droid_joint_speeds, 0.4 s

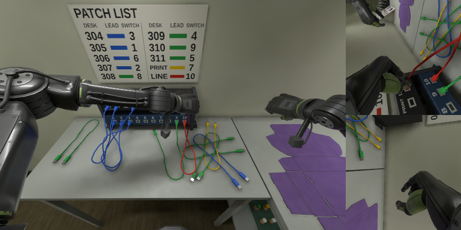R joints 29 79 -18 121 50 -62 -14, 488 -422 1010, 43 -56 -71, 79 61 0, 15, tips 15 26 124, 15 68 125, 6 44 74, -10 40 66, -21 39 60. L joints 105 20 -110 100 47 -31 6, 551 -68 987, 75 -2 -66, 2 100 0, 0, tips 21 -38 125, 17 -51 125, 6 -44 71, -10 -41 63, -22 -40 57. Torso joints 376. Base. Head 0 42. Camera 98 -2 1353, 75 0 -66, 0 -100 0

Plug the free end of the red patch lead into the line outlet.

[0.00, -0.01, 0.00, 0.00, 0.00, 0.00, 0.00, 0.85, 0.000, 0.000, 0.000, 0.000, 0.000, 0.000, 0.000, 0.000, 0.000, 0.000, 0.000, 0.000, 0.000, 0.000, 0.000, 0.00, 0.00, -0.01, -0.01, 0.02, 0.02, -0.02, 1.00, 0.000, 0.000, 0.000, 0.000, 0.000, 0.000, 0.000, 0.000, 0.000, 0.000, 0.000, 0.000, 0.000, 0.000, 0.000, 0.000, 0.000, 0.000, 0.000, 0.00, 0.00]
